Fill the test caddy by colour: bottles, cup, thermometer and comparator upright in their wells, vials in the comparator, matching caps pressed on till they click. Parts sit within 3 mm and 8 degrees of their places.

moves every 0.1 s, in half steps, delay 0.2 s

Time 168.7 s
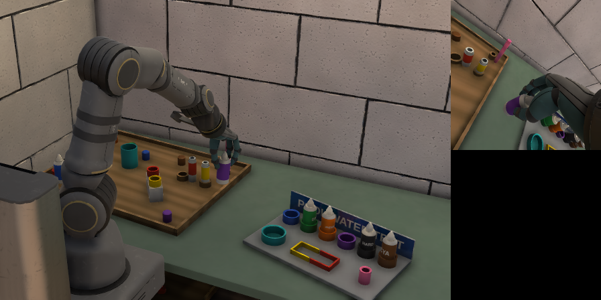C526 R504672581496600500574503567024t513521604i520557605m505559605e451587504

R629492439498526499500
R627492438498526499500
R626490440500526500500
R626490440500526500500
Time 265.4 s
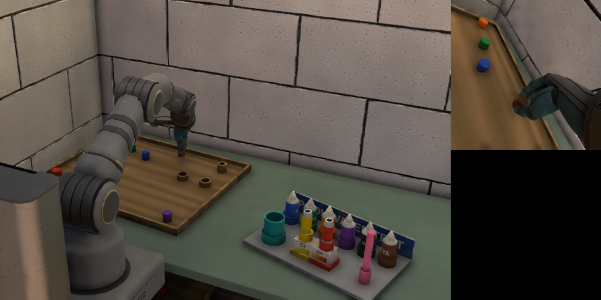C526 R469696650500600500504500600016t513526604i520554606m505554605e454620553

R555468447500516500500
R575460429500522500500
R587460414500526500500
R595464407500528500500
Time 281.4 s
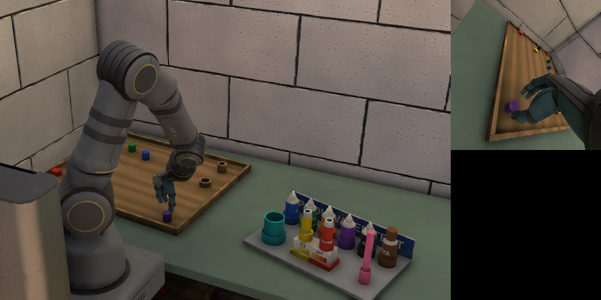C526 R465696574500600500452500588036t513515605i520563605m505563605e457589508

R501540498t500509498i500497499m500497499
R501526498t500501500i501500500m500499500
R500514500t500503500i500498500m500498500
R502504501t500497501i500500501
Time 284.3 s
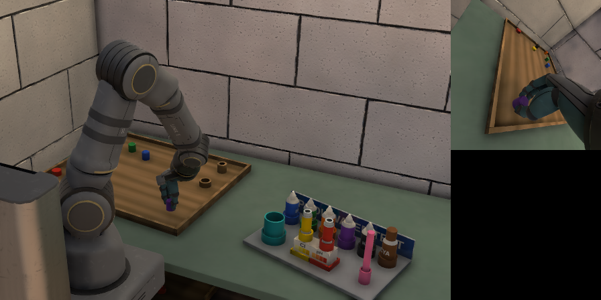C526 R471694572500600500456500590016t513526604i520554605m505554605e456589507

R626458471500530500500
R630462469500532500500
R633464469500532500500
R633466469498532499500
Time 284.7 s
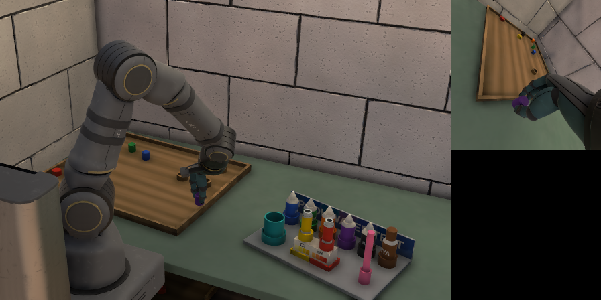C526 R491686568500600500472500596016t513526604i520554605m505554605e457589504

R633466469498532499500
R632466470500532500500
R633466469500532500500
R633466469500532500500
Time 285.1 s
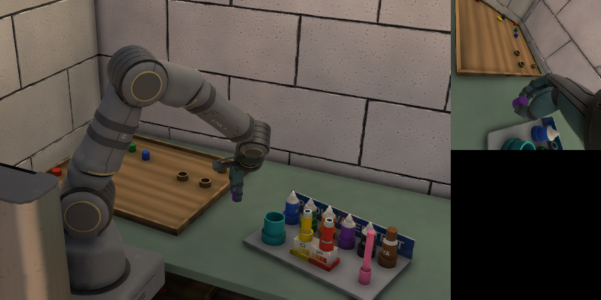C526 R513681562499600500491500600016t513526604i520554605m505554605e463591503

R633466469498532499500
R632466470498532499500
R632468470500532500500
R632472470500534500500
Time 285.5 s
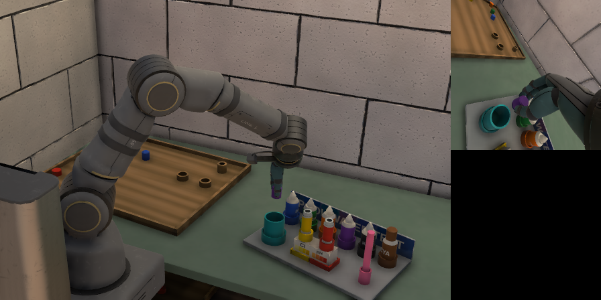C526 R536675557499600500509500600016t513526604i520554605m505554605e471596503

R630482469501532498500
R623506471500530497500
R614530474500528497500
R593542480498524499500
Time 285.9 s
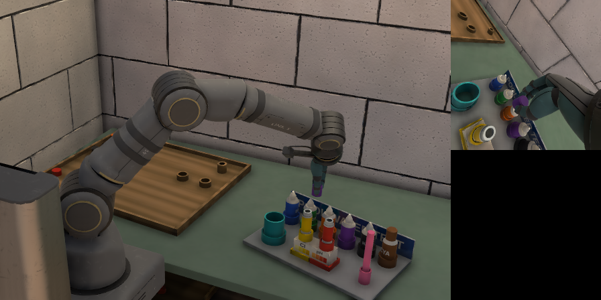C526 R558672552499600500527500596016t513526604i520554605m505554605e482604504

R568540486500518500500
R539526493
R518512497
hold
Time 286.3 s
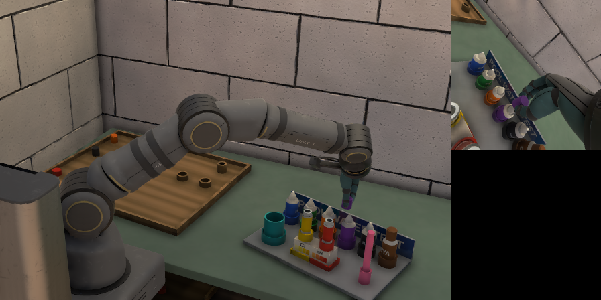C526 R571678549498600500538501592016t513526604i520554605m505554605e490615506

hold
R499500502500500497500
hold
hold
hold
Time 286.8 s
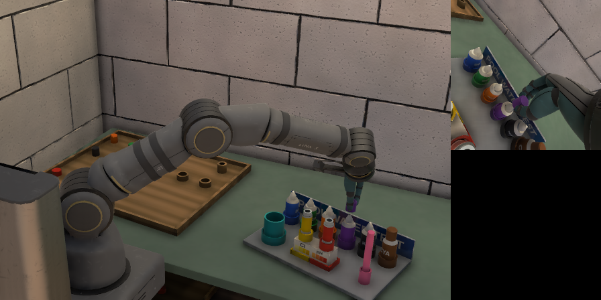C526 R572679549499600500538500592016t513526604i520554605m505554605e490615506

R500504500
R500510500503500500500
R500514500
R500514500
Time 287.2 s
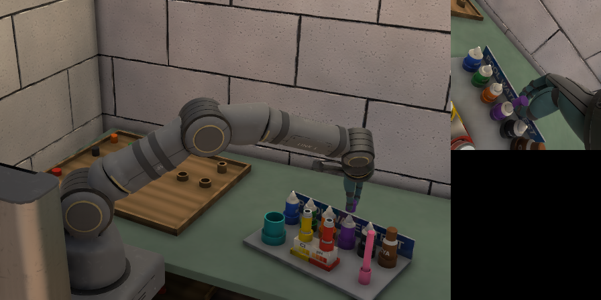C526 R572679549500600500539500592016t513526604i520554605m505554605e490615505

R500512500
R500512500
R500516500
R499520502
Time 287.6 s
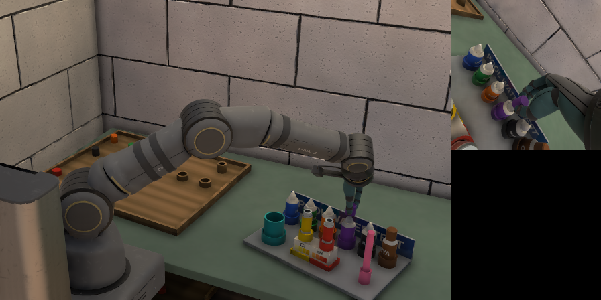C526 R572682548500600501539499592016t513526604i520554605m505554605e491616505

R499522502
R499520502t501508498i500496499
R500514500500504500500t500503500i500499500m500499500
R500506500500506500500t500499500i500501500m500501500
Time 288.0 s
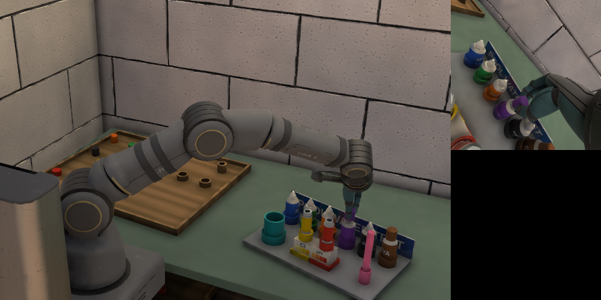C526 R572685548500600501538499592016t513526604i520554605m506554605e491617505

Rt500499500i500502500m500502500
R500498500t500498500i500502500m500502500
R502488501t500498500i500502500m500503500
R500478503t500494500i500505500m500505500
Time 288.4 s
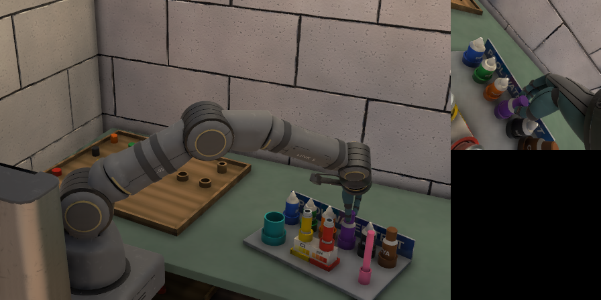C526 R572686548500600501541499591020t513524605i520557605m506556605e491616505

R499470504498500499500m500505500
R499470504t500495500
R497476503497500500500
R499488502
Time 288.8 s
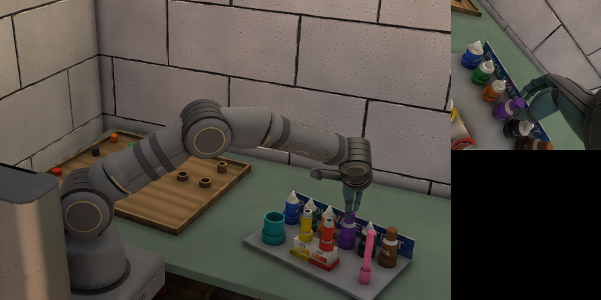C526 R572682549500600501541499591030t513518605i520561605m506561605e490615505

hold
Rt500504500i500497500m500497500
Rt500506500i500495500m500495500
Rt500506500i500495500m500495500
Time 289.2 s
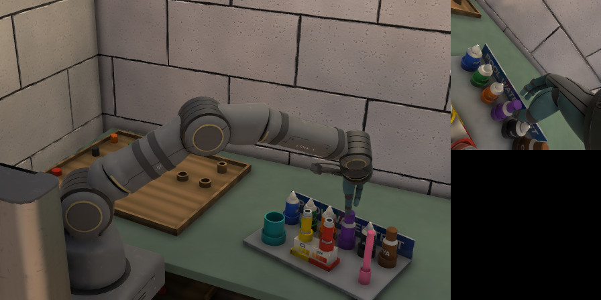C526 R571680549500600500541500591030t513518605i520561605m506561605e490615506

Rt500505500i500494500m500495500
Rt500504500i500494500m500495500
Rt500504500i500494500m500495500
Rt500504500i500494500m500495500
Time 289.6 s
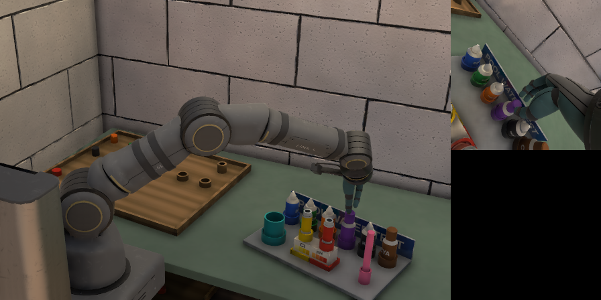C526 R571680549500600500541500591017t513524605i520554606m506555605e490615506

Rt500505500i500494500m500495500
Rt500505500i500494500m500495500
Rt500505500i499494500m500495500
Rt500505500i499494500m500494500
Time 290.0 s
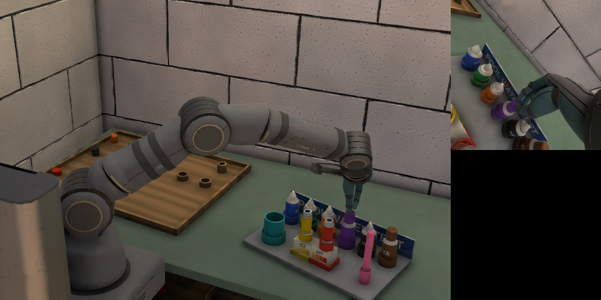C526 R571680549500600500541500591006t513529605i521547606m506549605e490615506

Rt500505500m500494500
Rm500499499
R500504500t500506498i499497498m500497498
R500508500t500505498i500498499m500498499
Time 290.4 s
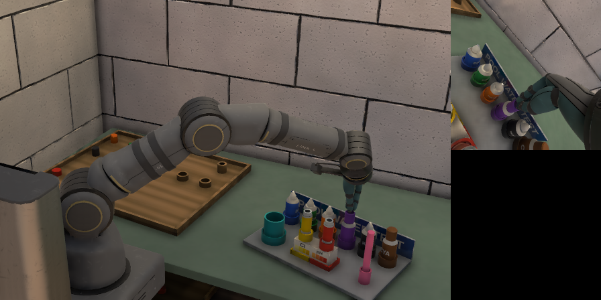C526 R571680549500600500541500591000t513534605i520542605m506543606e490615506

R500510500
R502510501t501505499m499498500
hold
Rt501509497i499498499m499496498
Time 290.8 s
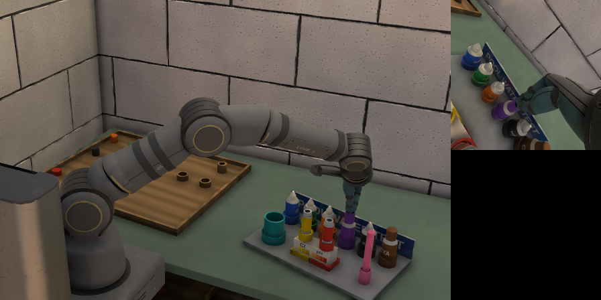C526 R572681549500600500541500591000t512534605i520540605m506542605e490615506

Rt501510497
Rt501509497
Rt502509497
hold
Rt501508497
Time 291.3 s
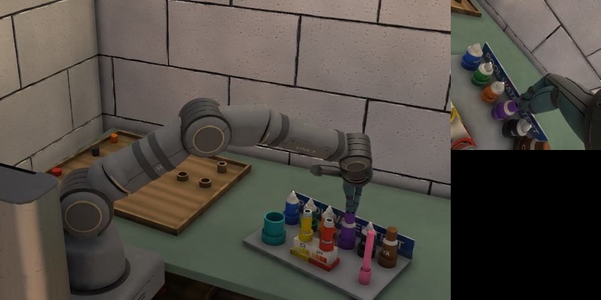C526 R572681549500600500541500591000t512535604i519539605m505541605e490615506

R499510502i500499500
R499516502
R500522503t501509496i500499499
R500528503
R500530503t501510496i499497498m500496498
R500532503
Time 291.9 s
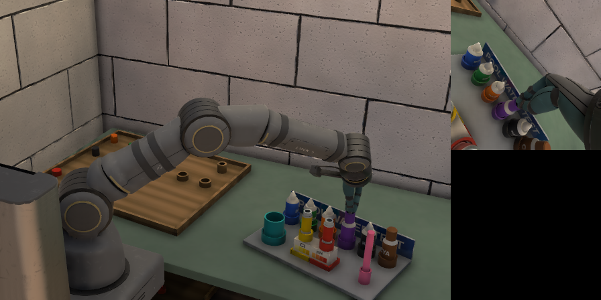C526 R571682549500600500541500591000t512535604i520540605m505541604e490615506

hold
Rt502510497i499497499
R502526504
R502516504
R502510504
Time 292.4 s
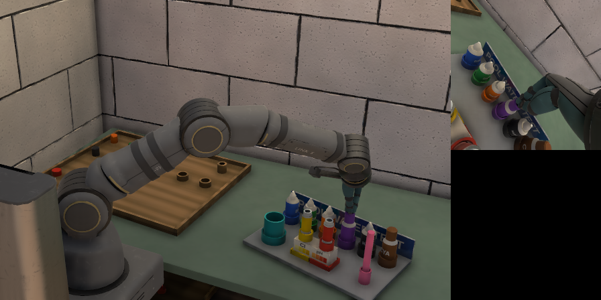C526 R571682548501600500541500591000t512536604i520540605m505541605e490615506

R502504504
hold
R502504501
hold
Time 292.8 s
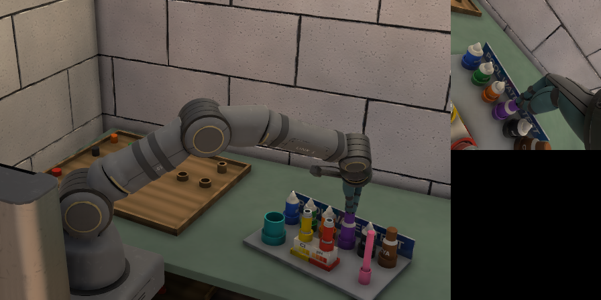C526 R571682549500600500541500591000t512536604i520540605m505541605e490615506

hold
hold
Ri499497499
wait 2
Rt501509497
Rt501508497m499497499
Ri499497499
hold
Rm500497498
R500498503
R497480503t502509497
R488466511t501508497
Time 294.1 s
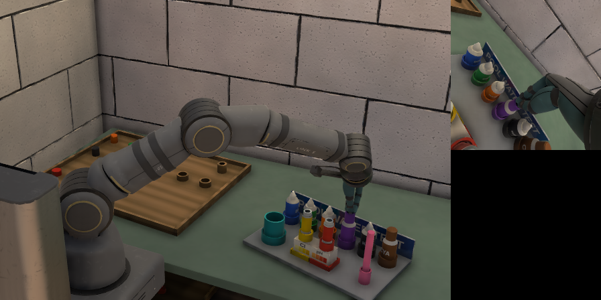C526 R571682549500600500541500591000t512537604i520540605m504541605e490615506

R466460529500498500500t501499499i500504500m501504500
R441470550500496500500t500486501i501515501m501511501
R417484572500492500500t501480501i501521501m501520501
R401496585500492500500t500481501m500518500
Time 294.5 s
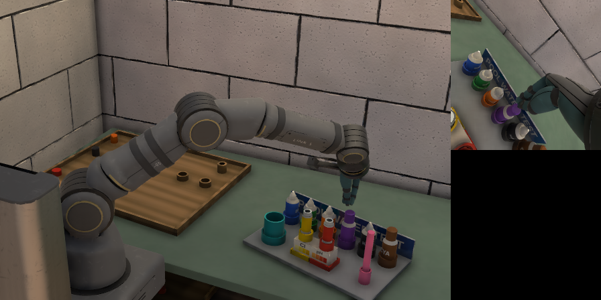C526 R565676554500600500540500592004t512531604i521547606m505548605e487610507

R390504591500490500500i499513499m500512500
R389510593500490500500
R389512593500490500500
R389512593500490500500
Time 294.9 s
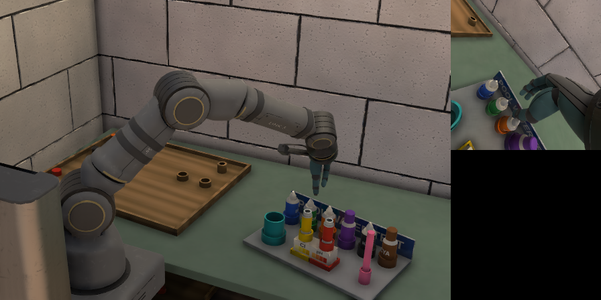C526 R550677567500600500535500594034t513516605i520563606m505563605e478602510

R389510593500490500500
R390510591500490500500
R390510591500490503500
R390512591500490503500
